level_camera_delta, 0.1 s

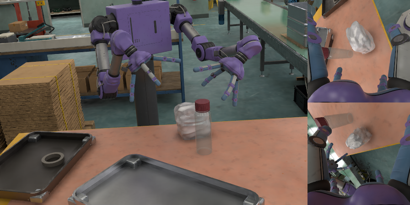R -29 529 1621, 58 78 -25, -2 32 95, 195, tips 0 -110 179, 146 0 157, 0 110 179, -146 0 158. L 236 579 1598, -70 69 -20, -28 0 96, 195, tips 0 110 179, 143 0 160, 0 -110 179, -143 0 160. Camera 1626, -3 36 93, 100 9 0

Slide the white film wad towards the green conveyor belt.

Rt500499500i501500500m500499500r500500500 L500501500t500497500i503500497m500503500r497500497
